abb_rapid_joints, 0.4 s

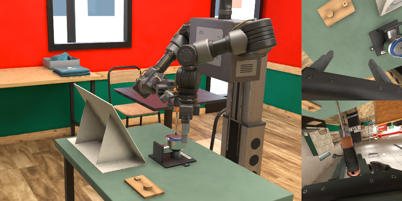R joints 41 8 -68 108 -17 -19 47, 418 216 266, 18 98 -5, -98 18 -1, 33. L joints 108 52 -122 107 -70 5 -73, 485 395 174, 0 0 -100, -58 -81 0, 100. Torso joints 840. Base. Camera 1201 1531 642, -44 -86 -25, -90 44 2
T_ROB_R: MoveAbsJ [41.2,7.7,-68.2,107.7,-16.8,-18.5,46.6], vmax, fine, tool0;
T_ROB_R: g_MoveTo 32.7;
T_ROB_L: MoveAbsJ [107.6,52.0,-121.9,106.9,-69.8,5.1,-72.6], vmax, fine, tool0;
T_ROB_L: g_MoveTo 99.9;
Set_torso [840.1];
Set_base [0.0,0.0,0.0];

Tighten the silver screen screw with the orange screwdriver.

T_ROB_R: MoveAbsJ [42.5,7.7,-67.9,107.3,-18.4,-17.1,48.1], vmax, fine, tool0;
T_ROB_R: g_MoveTo 0.0;
T_ROB_L: MoveAbsJ [107.7,52.0,-121.9,107.1,-69.9,5.0,-72.4], vmax, fine, tool0;
